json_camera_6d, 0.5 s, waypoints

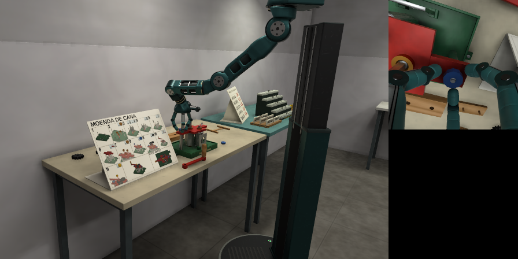R -69 -5 1614, -4 97 26, -79 13 -61, 40, tips 0 -28 152, 25 14 153, -25 14 152. Base. Camera 576, 4 -96 -27
{"arm": {"position": [-0.069, -0.005, 1.614], "rotation": [0.618, 0.229, -0.752, -0.785, 0.127, -0.606], "gripper": 0.040, "thumb": [0.000, -0.028, 0.152], "index": [0.025, 0.014, 0.153], "middle": [-0.025, 0.014, 0.152]}, "base": [0.000, 0.000, 0.000]}

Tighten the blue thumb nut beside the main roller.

{"arm": {"position": [-0.068, -0.005, 1.614], "rotation": [0.979, -0.007, 0.205, 0.199, 0.267, -0.943], "gripper": 0.040, "thumb": [0.000, -0.028, 0.152], "index": [0.024, 0.014, 0.153], "middle": [-0.025, 0.014, 0.153]}, "base": [0.000, 0.000, -0.001]}
